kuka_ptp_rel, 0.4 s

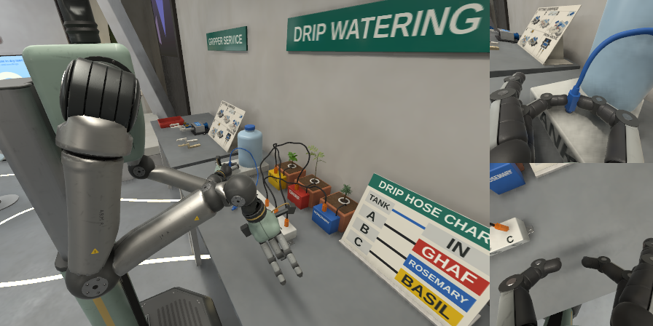R joints -22 9 -2 134 42 -85 71, 399 -331 937, 43 -14 -89, -29 -96 0, 28, tips 0 -23 129, 23 103 129, 0 22 131, -23 101 131. L joints -2 -4 -15 68 63 11 117, 535 359 859, 68 73 -6, 73 -67 16, 10, tips 0 16 128, 23 -78 145, 0 -12 129, -23 -88 141. Torso joints 861. Base. Camera 115 -714 1452, 38 80 -46, 90 -44 -3

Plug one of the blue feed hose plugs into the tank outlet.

R: GRIP(28.2)
L: PTP_REL {A1 -0.34, A2 -0.01, A3 0.06, A4 0.78, A5 -0.44, A6 -1.20, A7 -0.55}
L: GRIP(0.0)
